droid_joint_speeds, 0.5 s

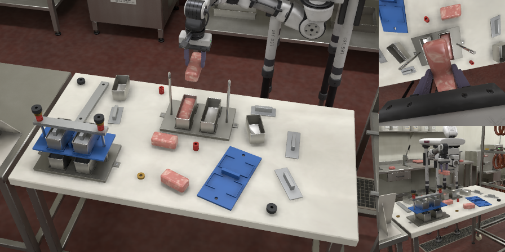R joints 92 107 -76 82 -75 106 -6, 601 -413 1082, -1 -1 -100, 0 -100 1, 48. Torso joints 606. Base. Camera 2009 -109 2140, -70 -16 -69, -22 98 -1

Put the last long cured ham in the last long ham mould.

[0.07, -0.27, -0.22, 0.49, -0.19, -0.32, 0.33, 0.60, 0.000, 0.000, 0.000, 0.000]
